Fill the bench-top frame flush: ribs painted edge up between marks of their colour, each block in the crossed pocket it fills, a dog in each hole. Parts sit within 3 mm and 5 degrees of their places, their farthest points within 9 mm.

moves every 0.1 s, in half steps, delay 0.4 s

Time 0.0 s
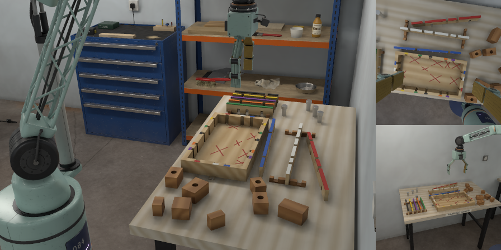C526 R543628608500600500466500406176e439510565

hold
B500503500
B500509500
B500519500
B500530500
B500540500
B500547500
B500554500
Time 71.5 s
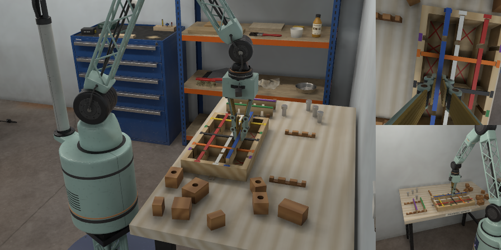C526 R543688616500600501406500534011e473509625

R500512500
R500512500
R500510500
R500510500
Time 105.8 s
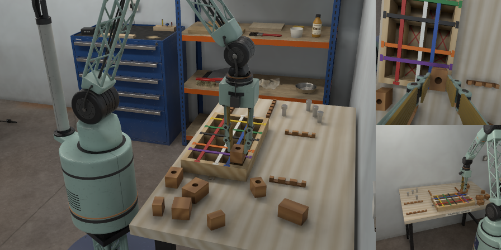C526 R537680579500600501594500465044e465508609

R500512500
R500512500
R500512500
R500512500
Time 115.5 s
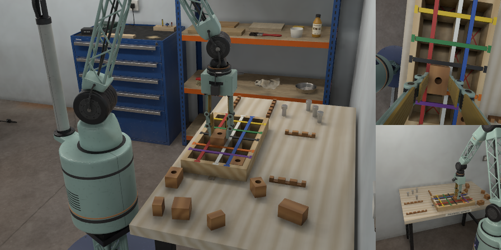C526 R524685618500600500594500466054e457503627

R500510500
R500510500
R500510500
R500508500
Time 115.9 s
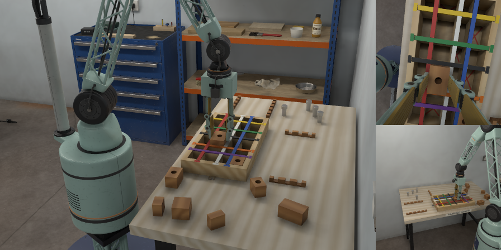C526 R524687618500600500594500466054e459504627

hold
hold
hold
R500500500
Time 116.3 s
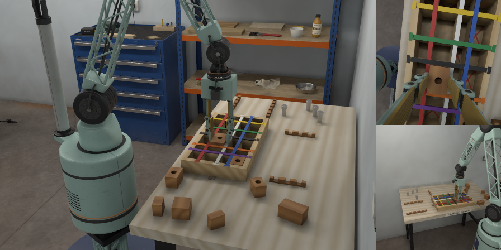C526 R524690618500600500594500466054e462505627

hold
hold
hold
R500500500500500500515
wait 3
R500498500
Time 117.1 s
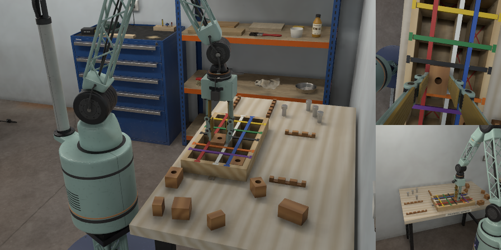C526 R524690618500600500594500466054e462505626

R500482500
R497466497
R483460481
R467466461
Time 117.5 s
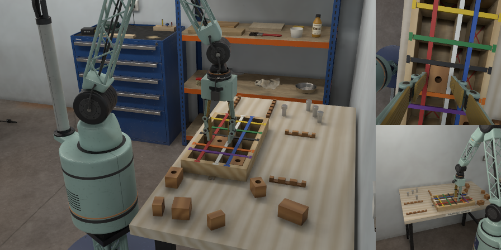C526 R524690618500600500594500466069e462505626

R444480433
R430492415500498500500
R420500405499496503500
R421500407
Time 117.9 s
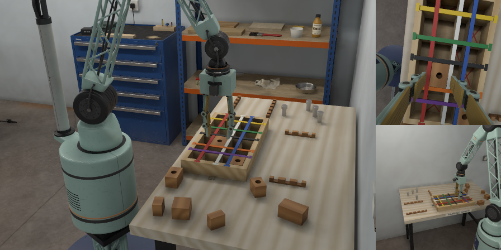C526 R522683616501600500594499466069e456503627

R423502408495498504500
R424502412495496504500
R426502416
R428502415
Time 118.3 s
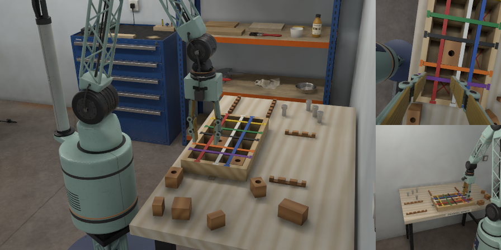C526 R507682599501600502595499468069e445500621

R431508418493498505500
R441518430
R454526446
R471528466
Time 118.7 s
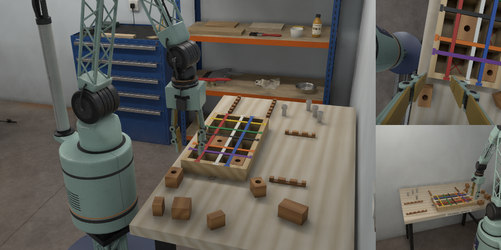C526 R492682581502600503595499469069e437498615

R486524484
R497516497
hold
hold
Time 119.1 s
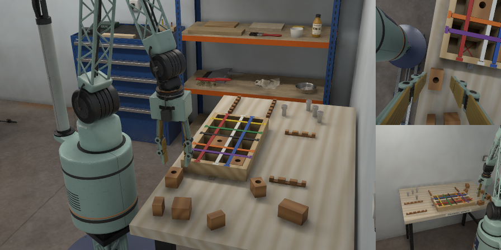C526 R481685568502600502595499470069e434499608

hold
R497508499500500500490
R497518499
R499526498
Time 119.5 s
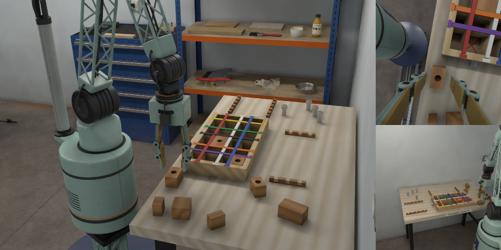C526 R480688567500600500595500470069e437500605

R499526498
R499520498
R500514500
hold
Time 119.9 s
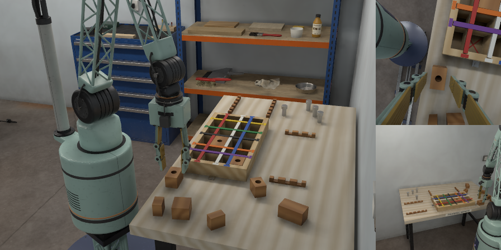C526 R480690567500600500595500470060e439501603

hold
hold
hold
R500502500500500500460
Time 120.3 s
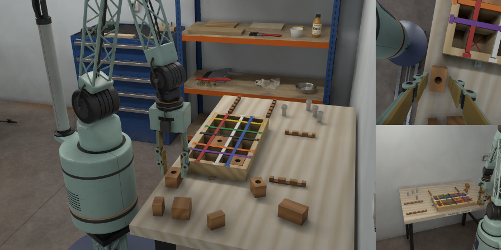C526 R480694567500600500595500470059e443502600

R500502500500500500460
R500502500500500500460
R500500500500500500460
R500500500500500500490
R500498500500500500490
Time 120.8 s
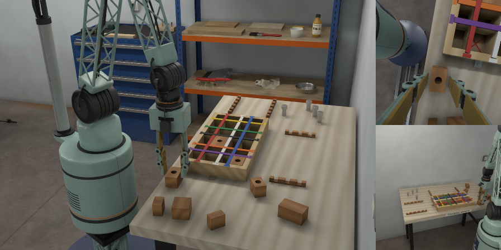C526 R480694567500600500595500470059e443502600

R500482500500500500490
R500462500
R504436505
R512422511
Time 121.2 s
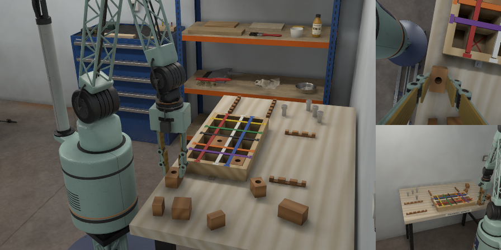C526 R480695567500600500595500470044e443503599

R533422533
R557438554
R577464573
R582486577504500499500
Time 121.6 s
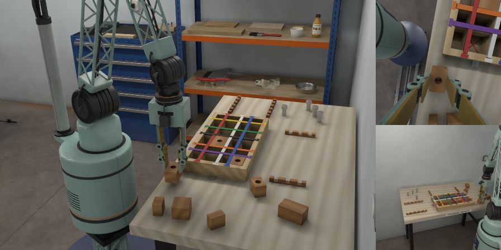C526 R480688567500600500595499470044e437500606

R584498581
R584500583507502495500
R588502586
R591502591507502495500
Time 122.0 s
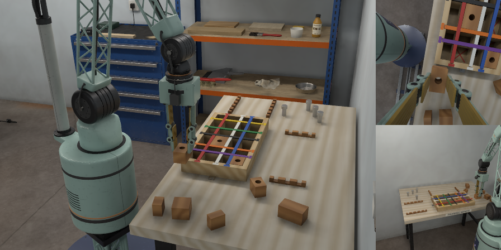C526 R490674576499600497595500470044e430497618

R594500592
R597502593505502496500
R597502593
R595502594506502498500
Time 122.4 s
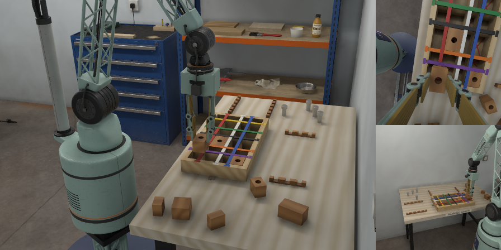C526 R507674593499600497595501469044e438498621

R594502592507502495500
R596504591507502495500
R593502590505502496500
R593504588
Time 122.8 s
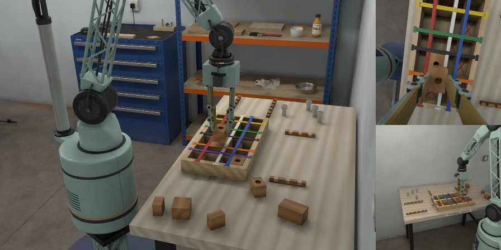C526 R527674611498600497595501468044e451501627

R581510580
R568518565
R546522545
R528524526
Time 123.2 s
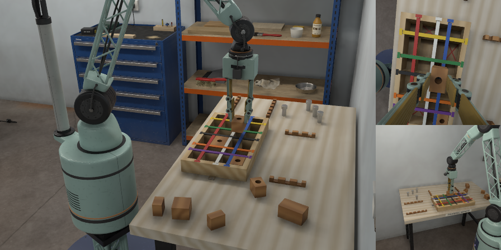C526 R546674630499600498594501466044e464505633

R512518511
hold
R500504500
hold
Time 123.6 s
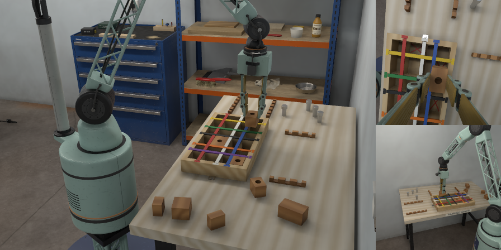C526 R560677643499600498594501466044e475511639

hold
hold
hold
R500502500
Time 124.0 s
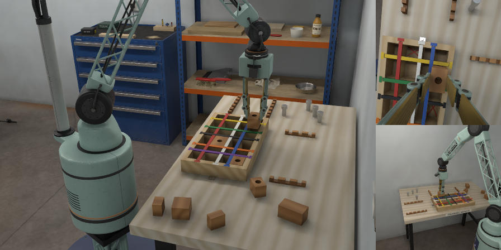C526 R561679644500600500594500466044e477511639

R500506500
R499510498
R499510498
R500510500
R500510500
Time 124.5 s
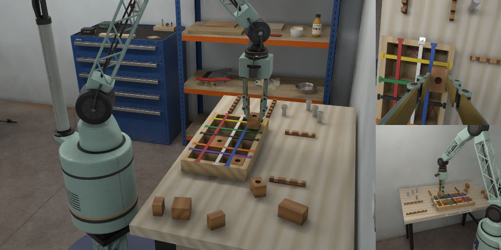C526 R561679644500600500594500466044e478512639

R500512500
R500512500
R501512502
R500512500
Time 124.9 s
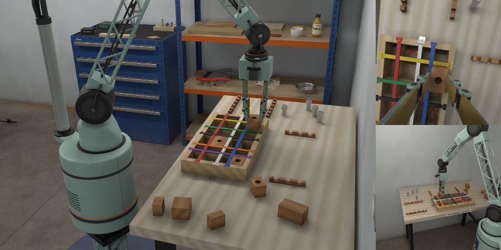C526 R561682644500600500594500466044e479512639

R500510500
R500510500
R500510500
R500512500
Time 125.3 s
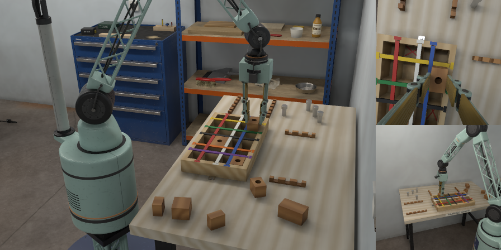C526 R561684644500600500594500466044e481513639

R500512500
R500512500
R500512500
R500510500
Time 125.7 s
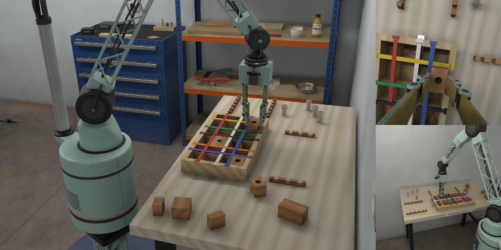C526 R561687644500600500594500466044e482514639

R500506500
hold
hold
R500500500500500500525
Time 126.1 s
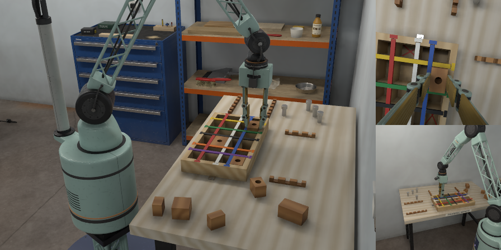C526 R561689644500600500594500466044e484515640

hold
hold
hold
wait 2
R500498500
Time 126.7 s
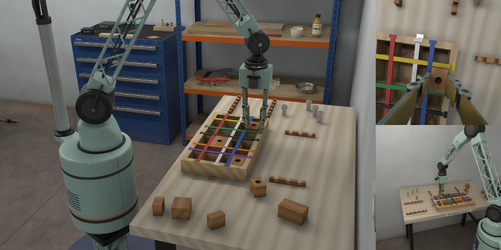C526 R561690644500600500594500466044e485515640

R500484500
R497468497
R486458479
R475464458
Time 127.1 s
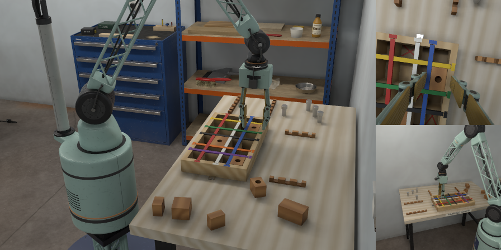C526 R561690644500600500594500466069e485515640

R458478430501498502500
R445492409501496502500
R437500395500496500500
R436500391498496501500
